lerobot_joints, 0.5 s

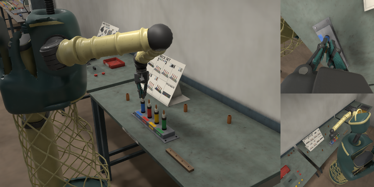R joints 104 28 57 128 84 62 -148, 514 -20 156, 0 0 -100, 91 -41 0, 8. Torso joints 823. Base. Camera 252 -1682 957, 13 89 -43, 98 -17 -5
{"j1.pos": 104.2, "j2.pos": 28.4, "j3.pos": 56.9, "j4.pos": 127.9, "j5.pos": 83.8, "j6.pos": 61.8, "j7.pos": -148.2, "grip.pos": 7, "t1.pos": 823.4, "forward.pos": 0.0, "left.pos": 0.0, "turn_left.pos": 0.0}

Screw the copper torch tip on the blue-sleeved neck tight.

{"j1.pos": 104.0, "j2.pos": 28.8, "j3.pos": 57.2, "j4.pos": 127.7, "j5.pos": 83.9, "j6.pos": 62.0, "j7.pos": -134.5, "grip.pos": 0, "t1.pos": 823.5, "forward.pos": 0.0, "left.pos": 0.0, "turn_left.pos": 0.0}
